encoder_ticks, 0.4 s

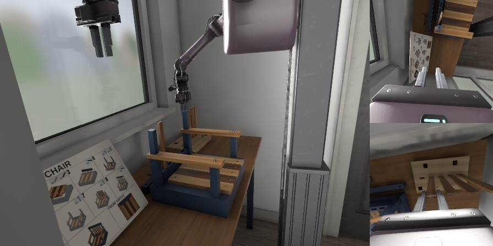R joints 83 63 -125 76 -49 6 -62, 443 -473 231, 0 0 -100, -20 -98 0, 25. L joints 137 39 -125 110 -75 32 -120, 456 189 578, 0 0 -100, -100 8 0, 22. Torso joints 947. Base. Camera 57 740 546, 29 -91 -29, -96 -28 -7
2995,2765,627,2910,1486,2120,1339,25,3611,2487,625,3300,1193,2414,684,22,947,0,0,2048

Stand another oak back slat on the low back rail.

3059,2809,644,2974,1413,2099,1339,0,3611,2487,625,3300,1193,2414,683,23,948,0,0,2048
